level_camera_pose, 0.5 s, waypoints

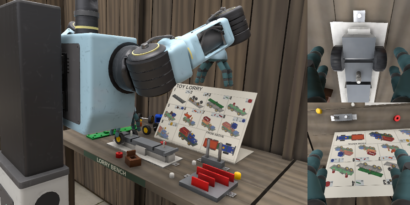R 242 83 987, 0 100 0, -71 0 71, 112, tips 19 -66 131, 19 66 131, -19 66 131, -19 -66 131. L -111 321 1057, 1 100 0, 67 0 74, 112, tips 19 64 131, 19 -64 132, -19 -64 132, -19 64 132. Base. Camera 389, 1 18 98, 100 -4 0
R560521497500600500429500571112t500500500i500500500m500500500r500500500 L472580514501600500567500574112t500500500i500500500m500500500r500500500 B500500500

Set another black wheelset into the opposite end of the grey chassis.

L430575543500600500518500598112
